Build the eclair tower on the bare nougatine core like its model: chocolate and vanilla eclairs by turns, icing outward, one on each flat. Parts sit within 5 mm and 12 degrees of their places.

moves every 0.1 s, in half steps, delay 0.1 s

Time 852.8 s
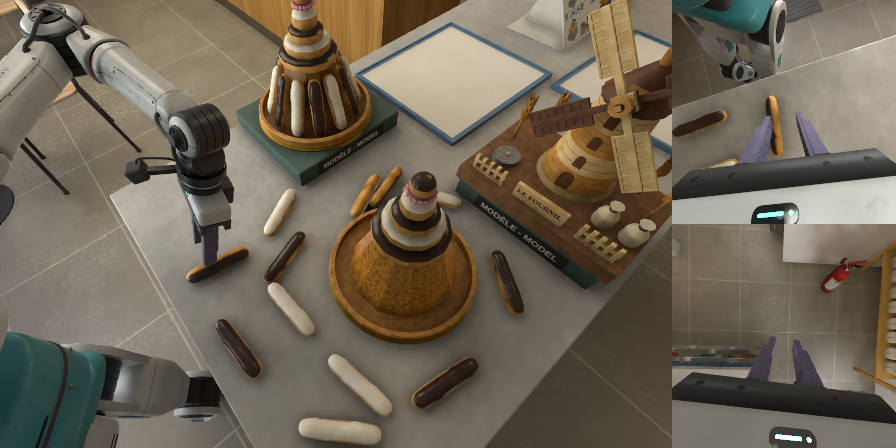C558 R502577160514597478416500446032e429529138 L431641326471594483450500587044e391571383

L501476497
L499486498
hold
hold
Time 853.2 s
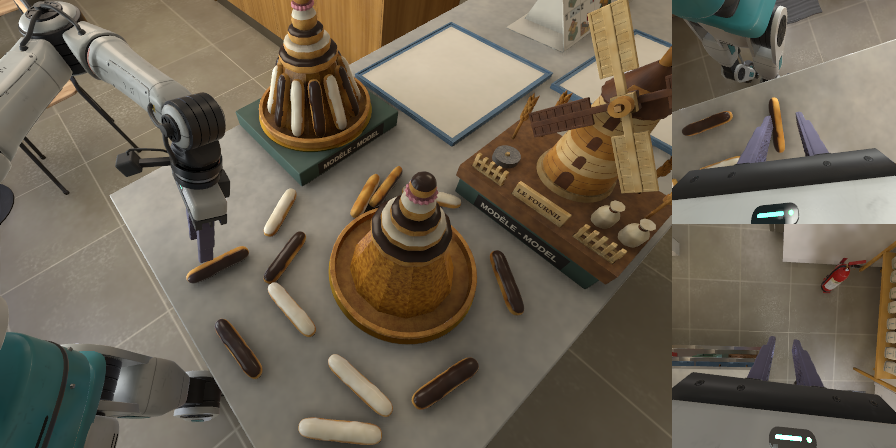C558 R502577160514597478416500446032e429529138 L431638326471594483450500587044e391570383

hold
hold
L507514486
L515528471500498500500e536486493
L512538478
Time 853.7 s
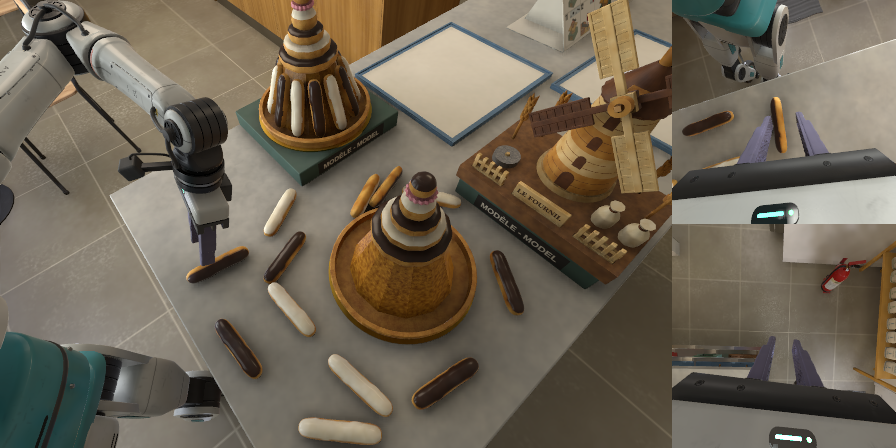C558 R502577160514597478416500446032e429529138 L432641323470594483450500587044e395569382

L504540492
L498540501
L498534504
L499522503
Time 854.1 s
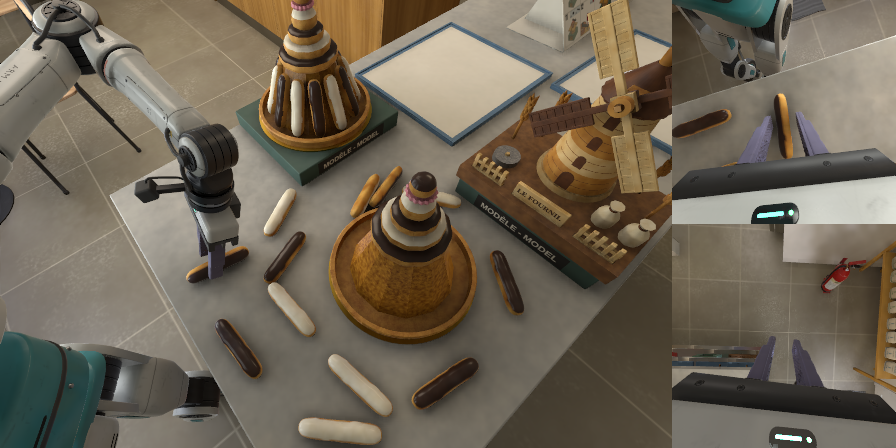C558 R502577160514597478416500446032e429529138 L432649322470594483450500586044e397570382

L498512504
L496502508
L493496512
L495492511
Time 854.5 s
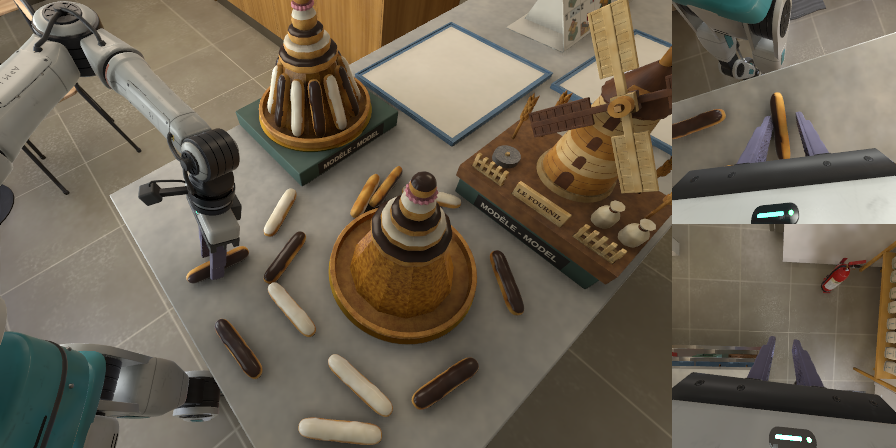C558 R502577160514597478416500446032e429529138 L432650324471594482449500586044e395571382

L496492508
L497492507
L497492507
L496494508
